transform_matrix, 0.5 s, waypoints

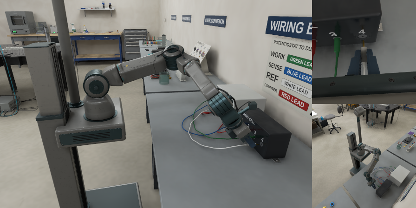R 641 -374 910, 64 -7 -76, -12 -99 0, 10. Base. Camera 140 -969 1375, 19 90 -40, 98 -21 -1
matrix: 0.758 -0.115 0.642 0.641 -0.091 -0.993 -0.071 -0.374 0.645 -0.005 -0.764 0.910; gripper: 0.010
base: 0.000 0.000 0.000

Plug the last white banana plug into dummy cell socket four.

matrix: 0.758 -0.116 0.641 0.656 -0.091 -0.993 -0.071 -0.374 0.645 -0.004 -0.764 0.909; gripper: 0.000
